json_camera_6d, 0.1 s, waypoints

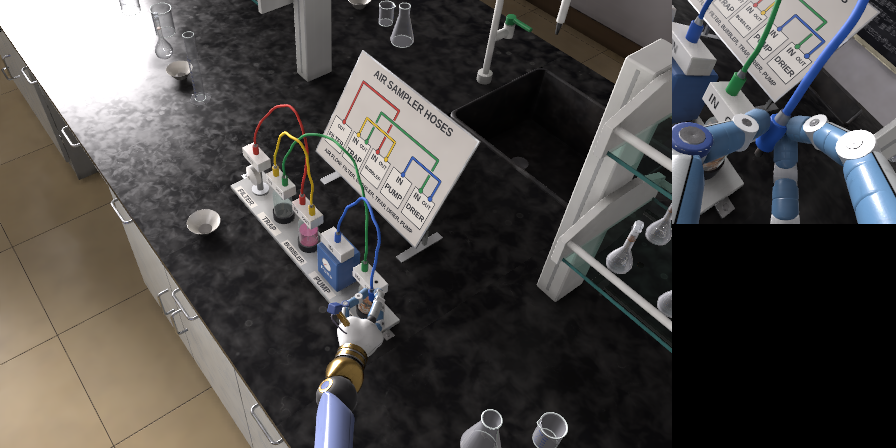R 79 150 1358, 31 -64 70, 95 17 -26, 10, tips 0 -20 148, 8 6 147, -7 6 147. Base. Camera 2152, 0 -66 -76
{"arm": {"position": [0.079, 0.150, 1.358], "rotation": [-0.046, -0.750, -0.660, 0.950, 0.172, -0.261], "gripper": 0.010, "thumb": [0.000, -0.020, 0.148], "index": [0.008, 0.006, 0.147], "middle": [-0.007, 0.006, 0.147]}, "base": [0.000, 0.000, 0.000]}

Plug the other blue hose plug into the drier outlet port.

{"arm": {"position": [0.088, 0.102, 1.400], "rotation": [-0.027, -0.703, -0.710, 0.948, 0.207, -0.240], "gripper": 0.000, "thumb": [0.000, 0.004, 0.135], "index": [0.004, -0.011, 0.141], "middle": [-0.003, -0.011, 0.140]}, "base": [0.000, -0.001, 0.000]}
